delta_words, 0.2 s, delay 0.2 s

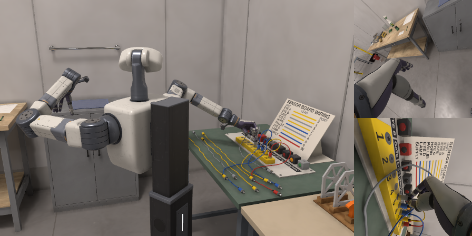R 459 628 1669, 47 64 -61, 84 -10 54, 0, tips 15 37 125, 16 57 126, 7 44 75, -10 40 66, -21 39 59. L -591 431 1555, 0 100 0, 80 0 -59, 96, tips 15 12 123, 21 -106 124, 4 -106 125, -13 -107 122, -28 -104 102. Base. Camera 710, 0 29 96, 100 0 0

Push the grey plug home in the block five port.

R left 1 down 6t502517494i504480492m500500497r500500498l500500498 L right 0 B500500500
